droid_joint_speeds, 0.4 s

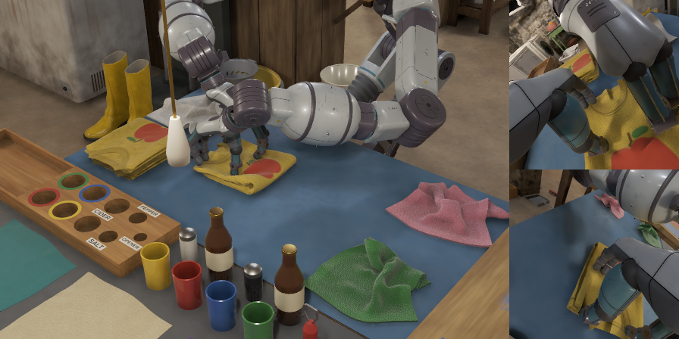R joints 120 11 -88 78 109 -64 -45, 727 225 830, 1 -3 -100, -28 96 -3, 86, tips 21 7 154, 29 113 154, 6 114 154. L joints 91 43 -40 82 92 -82 -48, 830 258 829, 1 -6 -100, -28 96 -6, 76, tips 22 -7 153, 30 -103 154, 6 -103 154. Torso joints 291. Base. Camera 1669 1528 1805, -50 -67 -55, -79 62 -3

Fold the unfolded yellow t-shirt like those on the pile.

[-0.01, 0.03, 0.02, 0.03, 0.00, 0.00, -0.02, 0.17, 0.000, -0.012, 0.000, 0.003, 0.012, 0.000, -0.002, 0.013, -0.001, 0.01, -0.02, -0.01, 0.00, -0.02, 0.00, 0.02, 0.27, 0.000, 0.008, -0.002, 0.000, -0.011, 0.000, 0.000, -0.010, 0.000, 0.000, 0.000, 0.000, 0.000]
